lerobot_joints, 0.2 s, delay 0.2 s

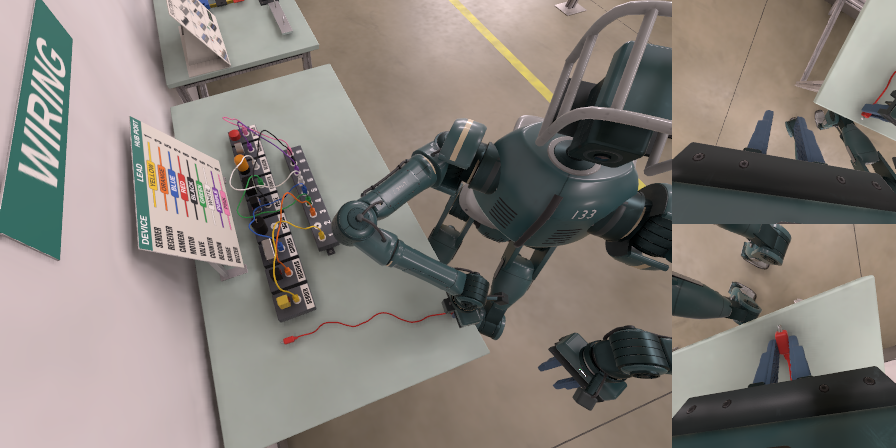R joints 95 26 -111 123 -93 68 -34, 308 -46 823, -7 7 -100, 76 65 0, 15. L joints 123 48 -116 126 -81 70 43, 389 160 955, 16 -8 -98, -50 -87 -1, 30. Torso joints 332. Base. Camera 630 -198 1740, -39 -26 -88, -48 88 -5
{"right_j1.pos": 94.9, "right_j2.pos": 25.6, "right_j3.pos": -110.7, "right_j4.pos": 122.6, "right_j5.pos": -92.8, "right_j6.pos": 67.6, "right_j7.pos": -34.3, "right_grip.pos": 14, "left_j1.pos": 123.0, "left_j2.pos": 48.3, "left_j3.pos": -116.5, "left_j4.pos": 125.9, "left_j5.pos": -80.6, "left_j6.pos": 69.7, "left_j7.pos": 43.0, "left_grip.pos": 27, "t1.pos": 332.3, "forward.pos": 0.0, "left.pos": 0.0, "turn_left.pos": 0.0}

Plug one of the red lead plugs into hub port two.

{"right_j1.pos": 94.9, "right_j2.pos": 25.8, "right_j3.pos": -110.7, "right_j4.pos": 122.7, "right_j5.pos": -92.9, "right_j6.pos": 67.5, "right_j7.pos": -34.4, "right_grip.pos": 29, "left_j1.pos": 122.9, "left_j2.pos": 48.3, "left_j3.pos": -116.5, "left_j4.pos": 125.9, "left_j5.pos": -80.6, "left_j6.pos": 69.7, "left_j7.pos": 43.1, "left_grip.pos": 27, "t1.pos": 332.4, "forward.pos": -0.1, "left.pos": -0.2, "turn_left.pos": 0.0}
